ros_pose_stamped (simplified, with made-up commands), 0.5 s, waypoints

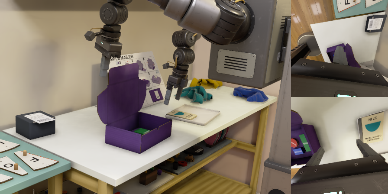R 487 -228 927, 18 2 -98, 8 -100 0, 103. L 487 257 1113, 17 1 -99, 90 -40 15, 0. Camera -382 1250 1390, 55 -80 -26, -81 -58 6
right_pose: {position: {x: 0.4873, y: -0.2276, z: 0.9269}, orientation: {x: -0.995, y: -0.041, z: -0.093, w: 0.005}}
right_gripper: {position: 0.1035}
left_pose: {position: {x: 0.4866, y: 0.2566, z: 1.1130}, orientation: {x: 0.832, y: 0.548, z: 0.074, w: 0.044}}
left_gripper: {position: 0.0000}

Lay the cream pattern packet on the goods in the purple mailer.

right_pose: {position: {x: 0.5093, y: -0.3748, z: 0.9062}, orientation: {x: -0.992, y: -0.043, z: -0.118, w: 0.004}}
left_pose: {position: {x: 0.4863, y: 0.2571, z: 1.1127}, orientation: {x: 0.832, y: 0.548, z: 0.074, w: 0.044}}
left_gripper: {position: 0.0002}
